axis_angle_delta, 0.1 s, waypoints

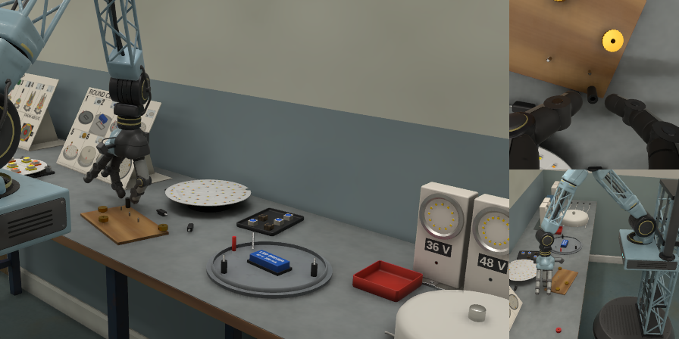R 610 227 49, 0 7 -100, 0 100 7, 25, tips 0 -26 176, 30 123 159, 0 23 178, -30 125 157. Camera -480 -1001 570, 77 58 -27, 61 -80 2

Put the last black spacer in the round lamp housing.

position: 0.1 0.0 -1.1; rotation: -0.64 -0.27 -0.71 0.5; gripper: 2.6; thumb: 0.0 0.0 0.0; index: 0.0 0.2 -0.2; middle: 0.0 0.1 0.0; ring: 0.0 0.0 0.0
